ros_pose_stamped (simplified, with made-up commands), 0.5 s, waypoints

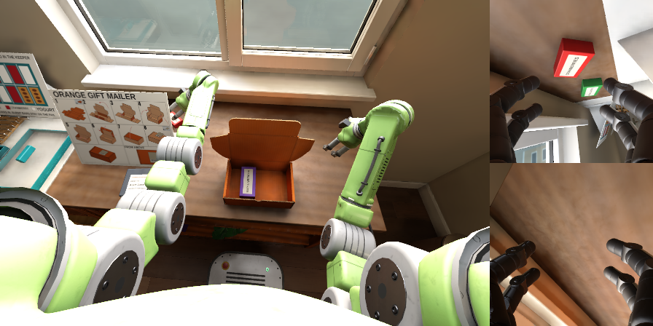R 555 -300 152, 47 1 -88, -74 56 -39, 80, tips 18 -48 146, 18 48 147, -18 48 146, -18 -48 147. L 719 358 93, 22 68 -70, -90 41 12, 71, tips 18 44 147, 18 -44 147, -18 -43 147, -18 44 147. Base. Head 4 59. Camera 102 5 697, 51 4 -86, 8 -100 0
right_pose: {position: {x: 0.5553, y: -0.3001, z: 0.1522}, orientation: {x: -0.458, y: 0.856, z: -0.110, w: 0.216}}
right_gripper: {position: 0.0797}
right_thumb: {thumb_x: 0.0184, thumb_y: -0.0478, thumb_z: 0.1463}
right_index: {index_x: 0.0184, index_y: 0.0479, index_z: 0.1467}
right_middle: {middle_x: -0.0184, middle_y: 0.0478, middle_z: 0.1464}
right_ring: {ring_x: -0.0184, ring_y: -0.0476, ring_z: 0.1466}
left_pose: {position: {x: 0.7192, y: 0.3577, z: 0.0931}, orientation: {x: -0.480, y: 0.787, z: 0.252, w: 0.293}}
left_gripper: {position: 0.0713}
left_thumb: {thumb_x: 0.0184, thumb_y: 0.0437, thumb_z: 0.1465}
left_index: {index_x: 0.0184, index_y: -0.0436, index_z: 0.1465}
left_middle: {middle_x: -0.0184, middle_y: -0.0435, middle_z: 0.1465}
left_ring: {ring_x: -0.0184, ring_y: 0.0438, ring_z: 0.1466}
base: {forward: 0.0000, left: 0.0000, turn_left: 0.000}
head: {pan: 0.078, tilt: 1.028}

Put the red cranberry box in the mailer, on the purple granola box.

right_pose: {position: {x: 0.5559, y: -0.2999, z: 0.1520}, orientation: {x: -0.458, y: 0.856, z: -0.110, w: 0.216}}
right_gripper: {position: 0.0793}
right_thumb: {thumb_x: 0.0184, thumb_y: -0.0480, thumb_z: 0.1462}
right_index: {index_x: 0.0184, index_y: 0.0483, index_z: 0.1467}
right_middle: {middle_x: -0.0184, middle_y: 0.0483, middle_z: 0.1464}
right_ring: {ring_x: -0.0184, ring_y: -0.0479, ring_z: 0.1466}
left_pose: {position: {x: 0.7371, y: 0.4103, z: 0.0332}, orientation: {x: -0.474, y: 0.792, z: 0.243, w: 0.300}}
left_gripper: {position: 0.0693}
left_thumb: {thumb_x: 0.0184, thumb_y: 0.0434, thumb_z: 0.1465}
left_index: {index_x: 0.0184, index_y: -0.0435, index_z: 0.1465}
left_middle: {middle_x: -0.0184, middle_y: -0.0425, middle_z: 0.1465}
left_ring: {ring_x: -0.0184, ring_y: 0.0428, ring_z: 0.1466}
base: {forward: -0.0001, left: 0.0000, turn_left: 0.000}
head: {pan: 0.078, tilt: 1.026}
